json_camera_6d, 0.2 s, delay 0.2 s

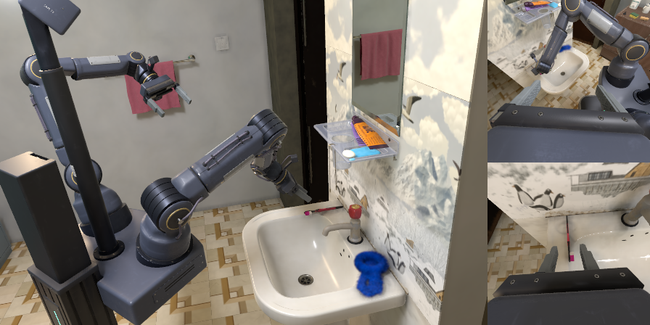R 234 124 1449, 76 55 36, 14 40 -90, 43. L -235 -192 1315, 68 70 -21, -65 45 -60, 110. Camera 931, -11 -90 -42
{"right": {"position": [0.234, 0.124, 1.449], "rotation": [0.640, -0.733, -0.230, 0.138, 0.404, -0.904], "gripper": 0.043}, "left": {"position": [-0.235, -0.192, 1.315], "rotation": [0.325, -0.552, -0.768, -0.654, 0.455, -0.604], "gripper": 0.110}}

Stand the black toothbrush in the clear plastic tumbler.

{"right": {"position": [0.251, 0.158, 1.467], "rotation": [0.639, -0.733, -0.231, 0.140, 0.406, -0.903], "gripper": 0.043}, "left": {"position": [-0.235, -0.192, 1.315], "rotation": [0.325, -0.552, -0.768, -0.655, 0.455, -0.604], "gripper": 0.110}}
